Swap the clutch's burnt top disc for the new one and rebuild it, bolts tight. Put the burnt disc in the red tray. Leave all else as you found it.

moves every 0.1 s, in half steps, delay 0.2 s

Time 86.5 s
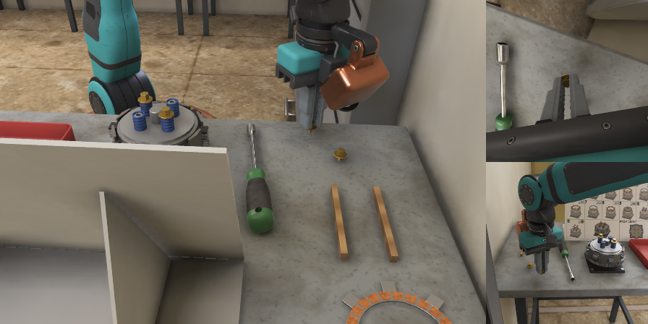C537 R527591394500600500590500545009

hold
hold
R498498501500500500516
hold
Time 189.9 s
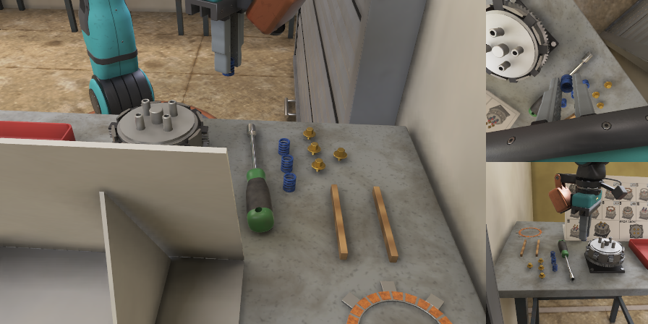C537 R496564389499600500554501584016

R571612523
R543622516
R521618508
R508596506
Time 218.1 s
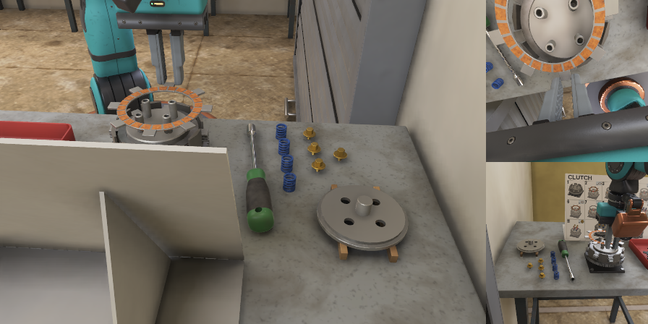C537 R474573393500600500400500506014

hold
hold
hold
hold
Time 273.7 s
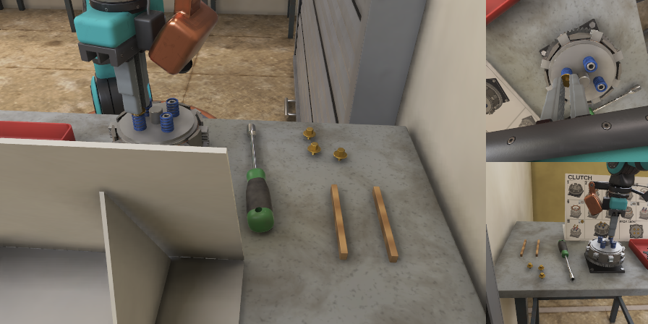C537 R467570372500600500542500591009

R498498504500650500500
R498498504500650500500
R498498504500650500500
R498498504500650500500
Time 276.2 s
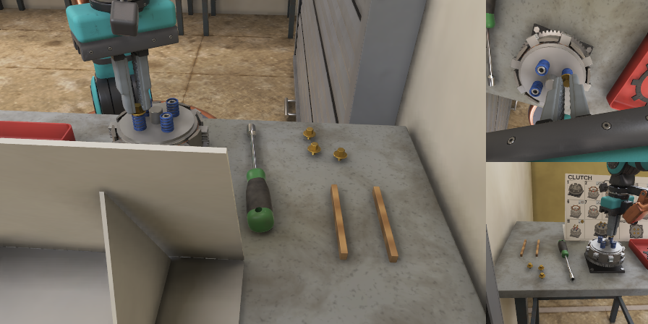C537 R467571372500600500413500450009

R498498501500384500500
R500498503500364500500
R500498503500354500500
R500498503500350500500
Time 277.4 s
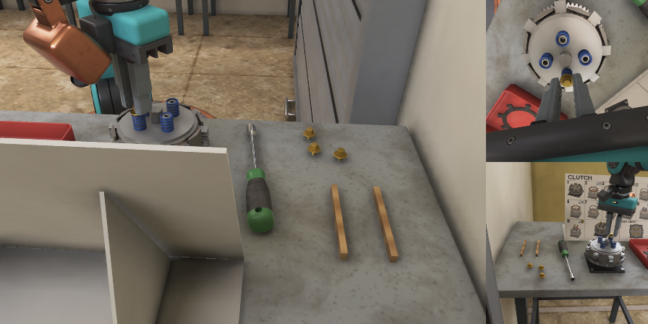C537 R467571372500600500582500442017

R498498501500350500500
R498498501500350500500
R498498501500350500500
R498498501500348500500
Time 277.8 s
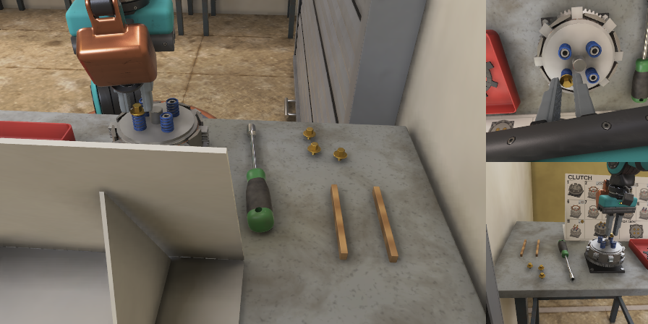C537 R467571372500600500598500520017

R498498501500348500500
R498498501500350500500
R500496503500350500500
R500496503500350500500
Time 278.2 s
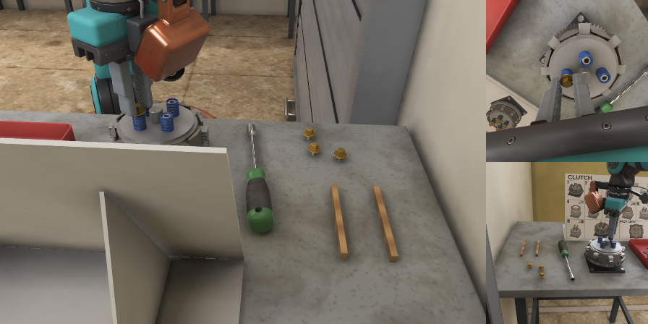C537 R467571372500600500552500586017

R500498503500350500500
R498498501500350500500
R498498501500356500500
R498498501500384500500
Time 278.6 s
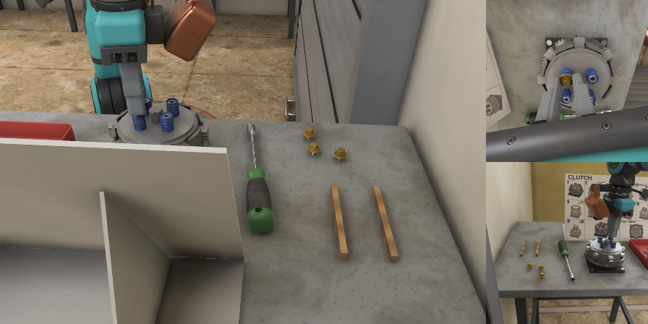C537 R467571372500600500473500596017

R498498501500422500483
R498498501500476500500
R498498501500526500500
R498498501500578500500
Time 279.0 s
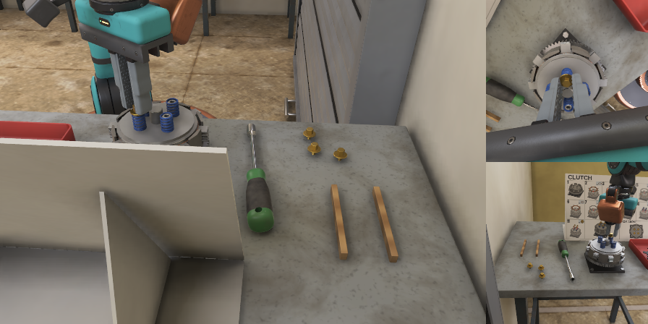C537 R467571372500600499419501558010

R498498501502614499500
R498498501502636499500
R498498501502644499500
R498498501500648500500
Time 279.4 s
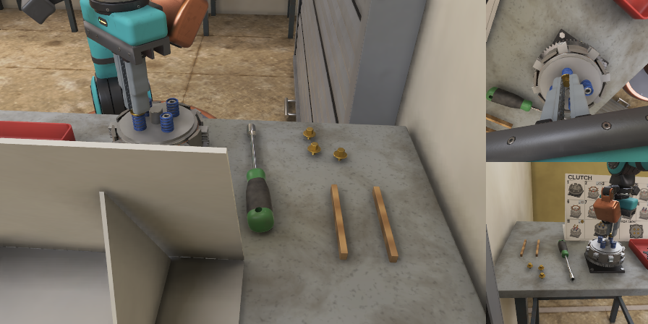C537 R467571372500600500438500579009

R498498501500650500500
R498498501500650500500
R498498501500650500500
R498498501500650500500
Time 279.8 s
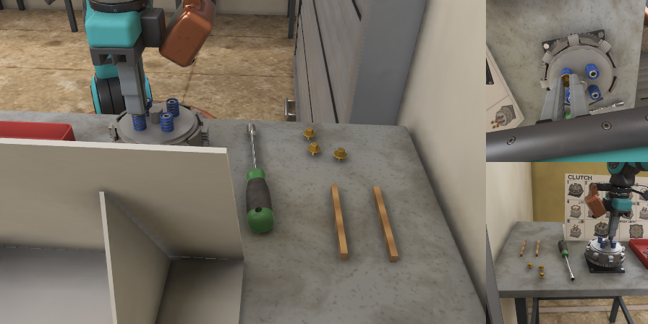C537 R467571372500600500513500599009

R500498503500650500500
R500498503500650500500
R498498504500650500500
R498498504500652500500
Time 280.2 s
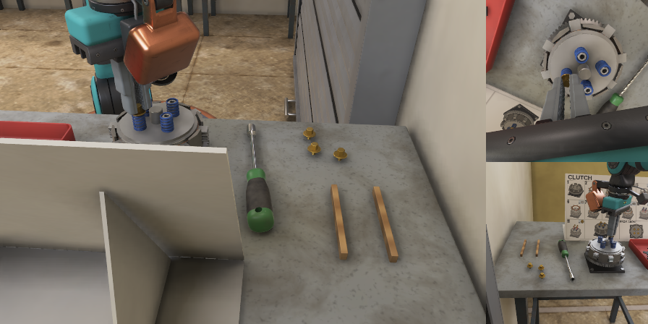C537 R467571372500600500581500558009

R498498504500652500500
R500498503500650500500
R500498503500650500500
R500498503500650500500
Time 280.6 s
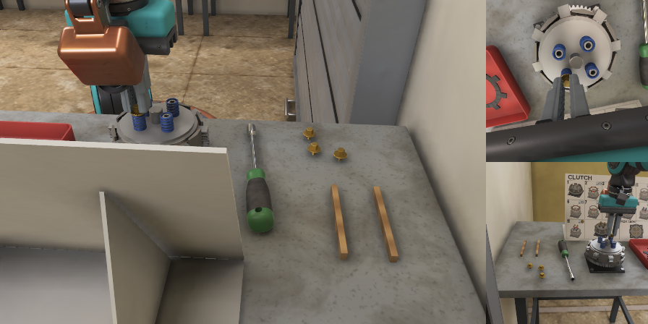C537 R467571372501600500598499480009

R500498503500650500500
R500498503502650499500
R500498503502650499500
R500498503502650499500
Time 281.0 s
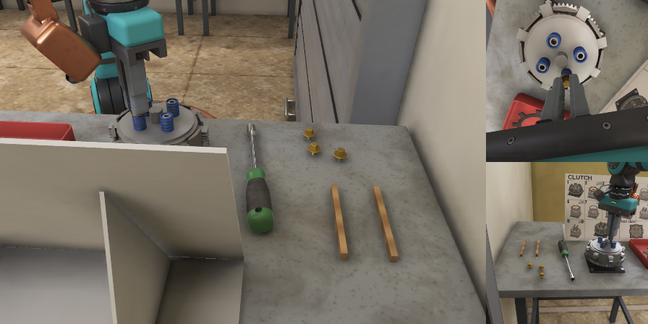C537 R467571372500600499552499415009

R500498503502652499500
R500498503502652499500
R500498503502646499500
R500498503502616499500
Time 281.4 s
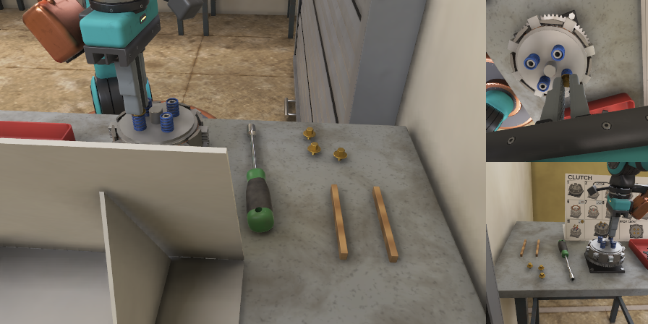C537 R467571372500600499484499401009

R500498503502582499500
R500498503502546499500
hold
hold
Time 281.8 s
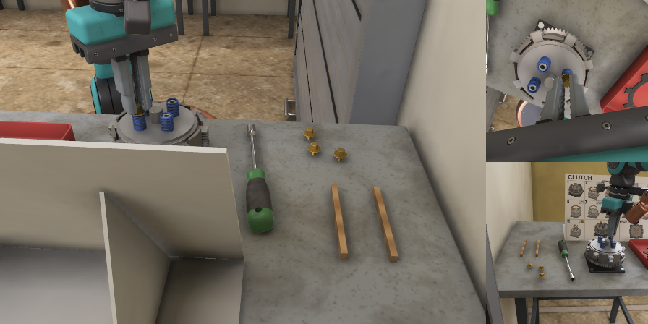C537 R467571372500600500419500442009

hold
hold
R498498501500500500500
R498498501500496500510
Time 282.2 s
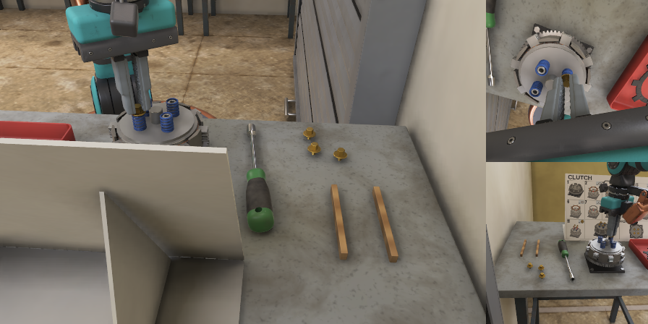C537 R467571372500600500414500450009

R498498501500476500508
R500498503500450500500
R500498503500414500500
R500496503500384500500
R498496501500364500500
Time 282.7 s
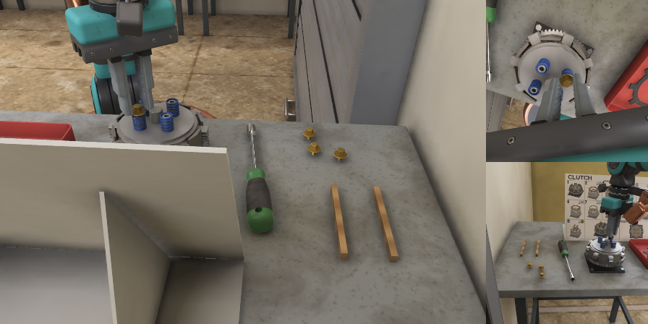C537 R467571372500600500419500441017

R498498501500356500500
R498498501500352500500
R498498501498350501500
R498498501497350500500
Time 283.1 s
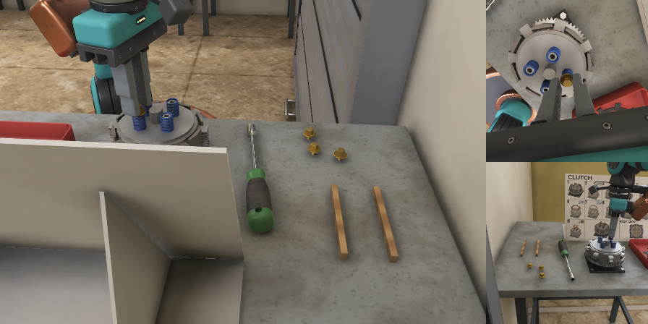C537 R467571372500600500473500404017

R500498503499350498500
R500498503500350500500
R500498503500350500500
R498498501500350500500
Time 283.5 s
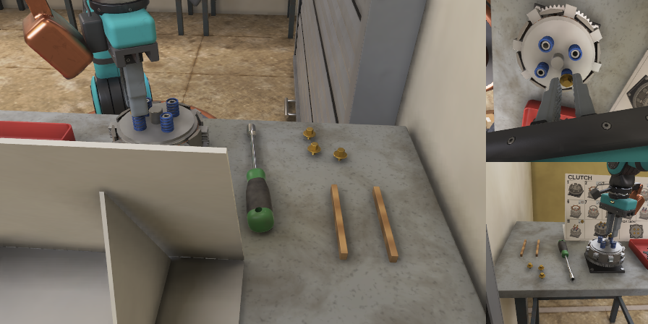C537 R467571372500600500552500414017

R498496501500350500500
R498496501499350498500
R498498501499348498500
R498498501499348498500
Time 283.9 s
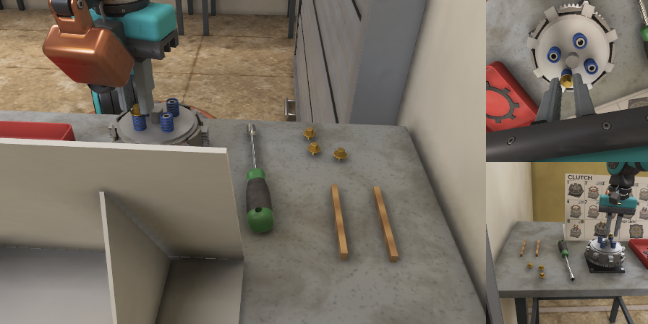C537 R467571372500600500598500479017

R498498501500350500500
R500498503500350500500
R500498503500350500500
R500498503500350500500
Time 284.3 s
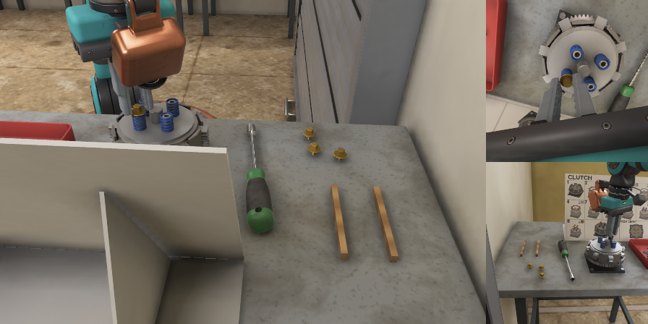C537 R467571372500600500581500558017

R498498501500350500500
R498498501500350500500
R498498501500350500500
R498496501500350500500
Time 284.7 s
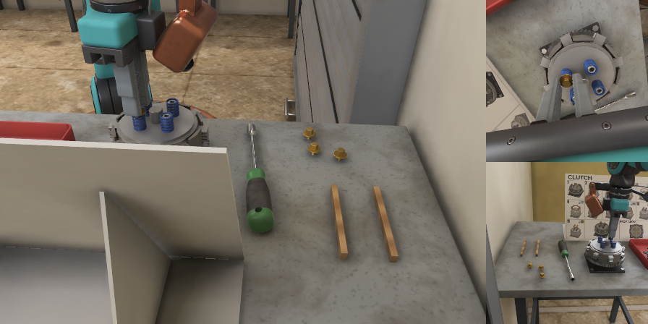C537 R467571372500600500513500599017

R498496501500354500500
R498498501500384500500
R500498503500422500483
R500498503500478500500
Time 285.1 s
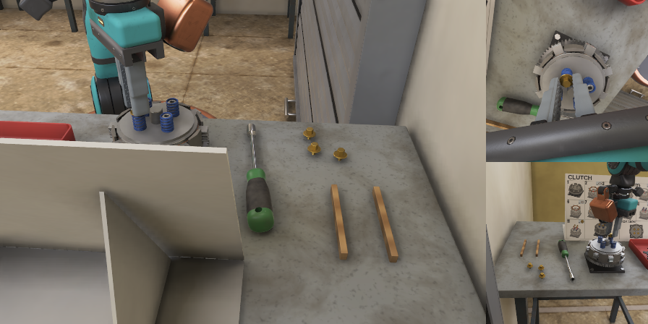C537 R467571372500600500437500578017

R500498503500528500500
R498498501500578500500
R498498501500614500500
R498498501500636500500
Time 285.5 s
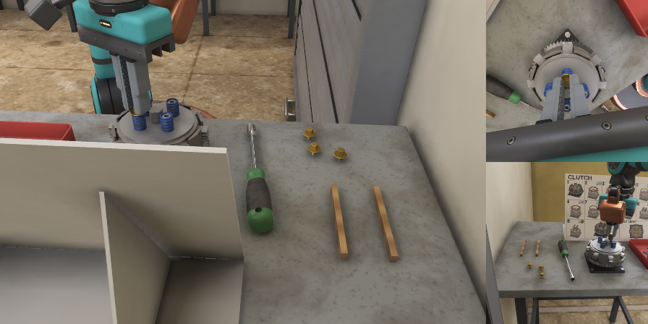C537 R467571372500600500419500559009

R498498501500646500500
R498498501500648500500
R498498501500650500500
R500498503500650500500
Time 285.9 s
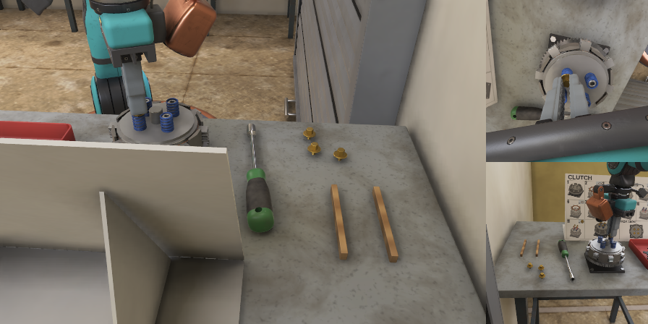C537 R467571372500600500473500596009

R500498503500650500500
R500498503500650500500
R500498503500650500500
R498498501500650500500
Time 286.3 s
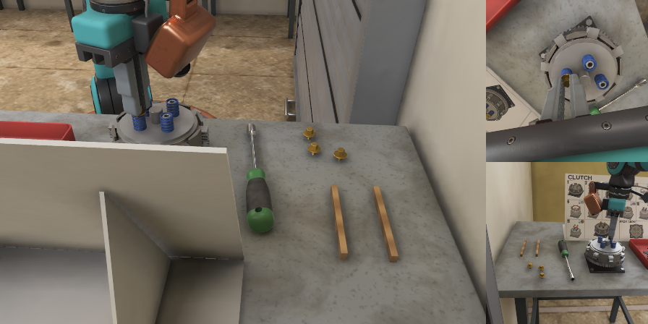C537 R467571372500600500552500586009

R498498501500650500500
R498498501500650500500
R500498503500650500500
R500498503500650500500
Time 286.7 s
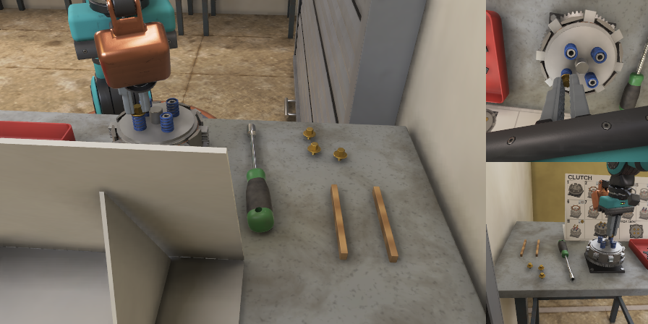C537 R467571372500600500598500521009

R500498503500650500500
R500498503500650500500
R500498503500652500500
R500498503500652500500
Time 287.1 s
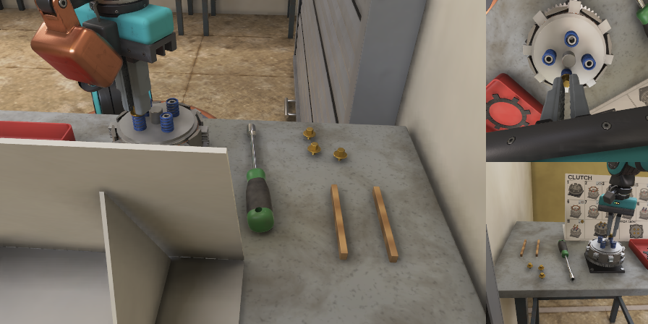C537 R467571372500600500582500443009

R500498503500650500500
R500498503500650500500
R500498503500650500500
R500498503500650500500
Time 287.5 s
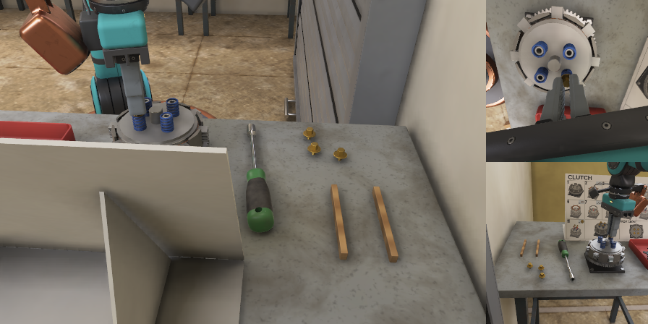C537 R467571372500600500514500401009

R500498503502646499500
R500498503502616499500
R500498503502582499500
R500498503502546499500
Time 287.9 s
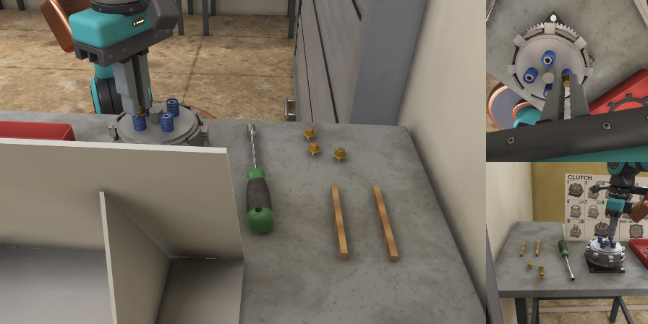C537 R467571372500600499438499422009

hold
hold
hold
hold
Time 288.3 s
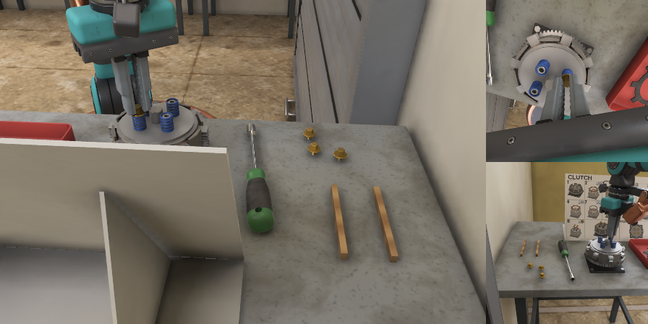C537 R467571372500600500414500449009

R498498501500500500500
R498498501500496500510
R500498503500476500508
R500498503500450500500
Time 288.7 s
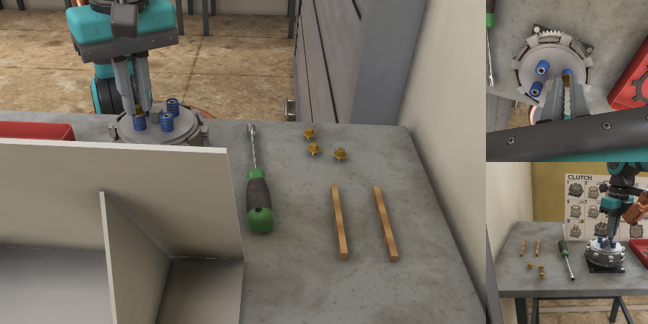C537 R467571372500600500414500450009

R500498503500414500500
R498496501500384500500
R498496501500364500500
R498498501500356500500
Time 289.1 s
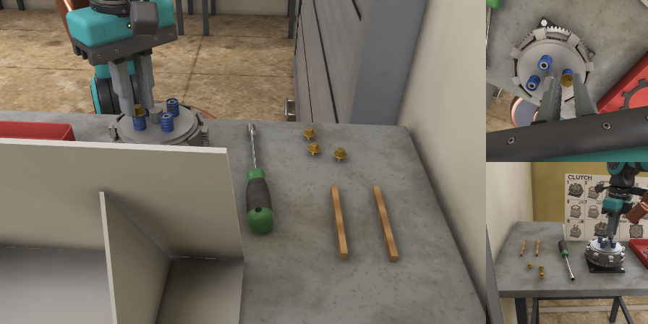C537 R467571372500600500432500427017

R498498501500352500500
R498498501500350500500
R498498501499350498500
R500498503499350498500
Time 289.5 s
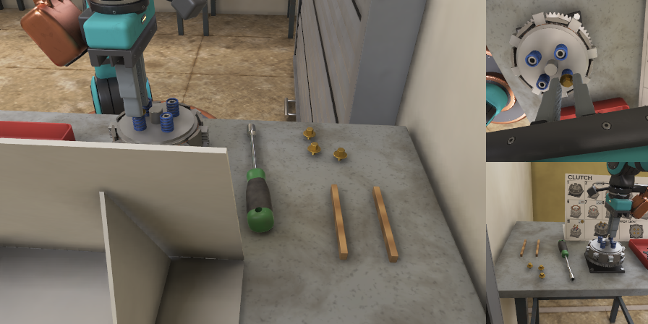C537 R467571372500600501503501400017

R500498503499350498500
R500498503497350500500
R498498501498350501500
R498496501498350501500
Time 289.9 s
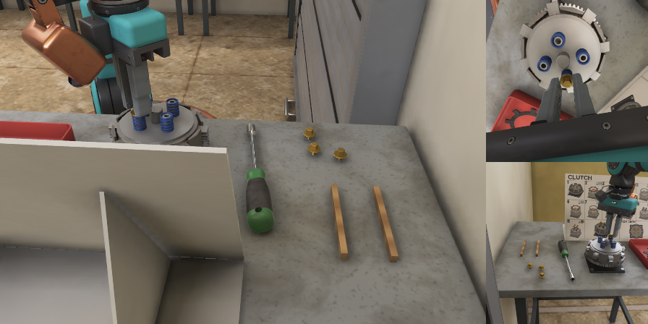C537 R467571372500600500575500434017

R498496501500350500500
R498498501500348500500
R498498501500348500500
R498498501500350500500
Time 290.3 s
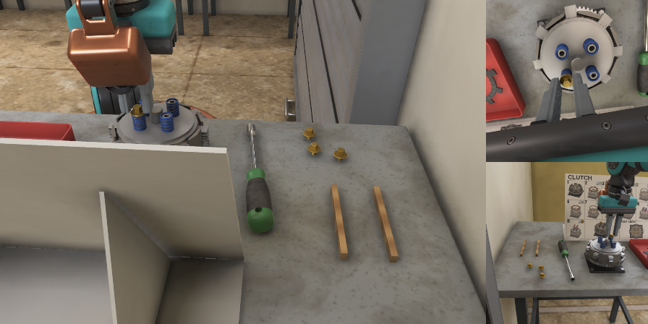C537 R467571372500600500599500510017

R500498503500350500500
R500498503500350500500
R500498503500350500500
R498498501500350500500
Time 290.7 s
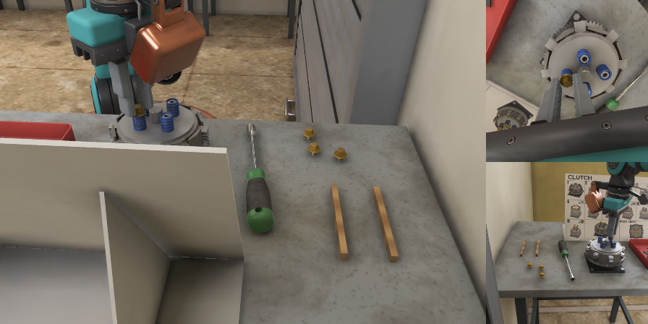C537 R467571372500600500568500573017

R498498501502350499500
R498498501500350500500
R498498501500350500500
R498496501500354500500
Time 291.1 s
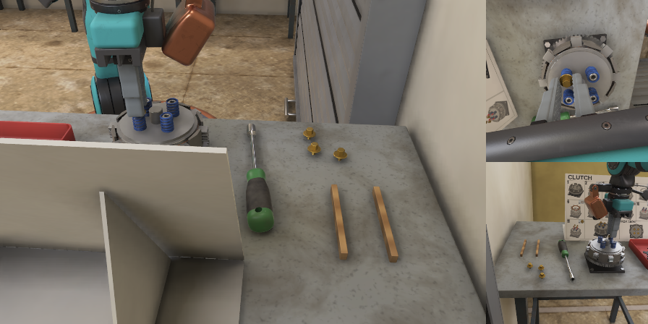C537 R467571372500600500493500600017

R498496501500384500500
R498498501500422500483
R500498503500478500500
R500498503500528500500
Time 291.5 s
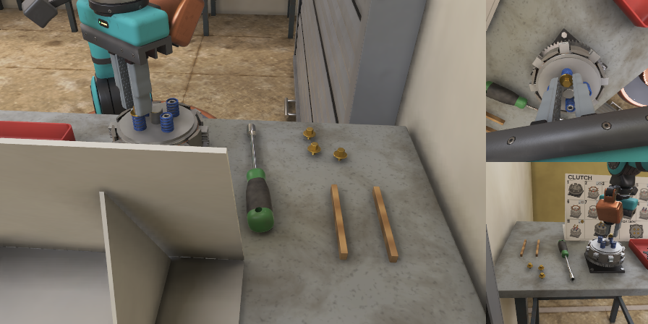C537 R467571372500600500421501562017

R500498503500578500500
R500498503500614500500
R500498503500636500500
R500498503502646499500
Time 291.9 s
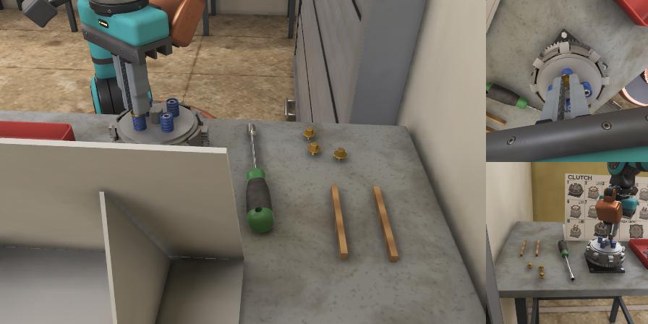C537 R467571372500600500431501573009

R500498503502650499500
R500498503502650499500
R500498503500650500500
R500498503500650500500
